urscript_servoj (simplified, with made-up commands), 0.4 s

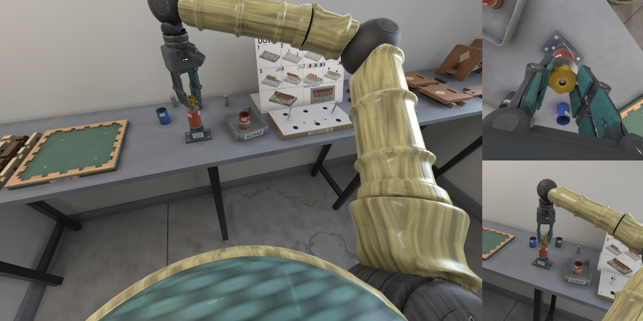R joints 111 28 91 98 110 98 -135, 697 1 168, 0 0 -100, -44 90 0, 34. Torso joints 468. Camera 127 -21 455, 65 -17 -74, -26 -97 0
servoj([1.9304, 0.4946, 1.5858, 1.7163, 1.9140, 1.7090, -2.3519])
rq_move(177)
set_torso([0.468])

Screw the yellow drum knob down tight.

servoj([1.9940, 0.4944, 1.5028, 1.7152, 1.9618, 1.6517, -1.6022])
rq_move(184)
